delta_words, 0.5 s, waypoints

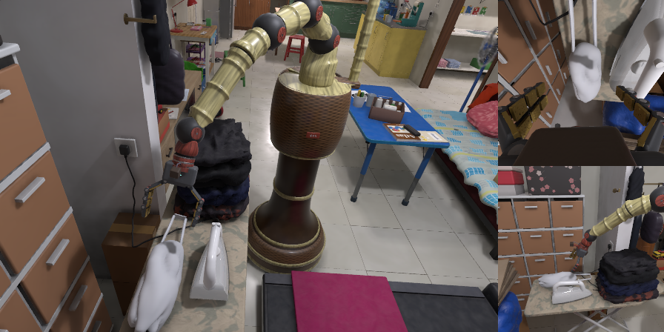R -193 663 647, -19 87 -45, 98 18 -7, 132. Camera 1585, 4 57 82, 100 -7 0

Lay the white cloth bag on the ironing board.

R right 2 up 26 away 3 tipaway 0
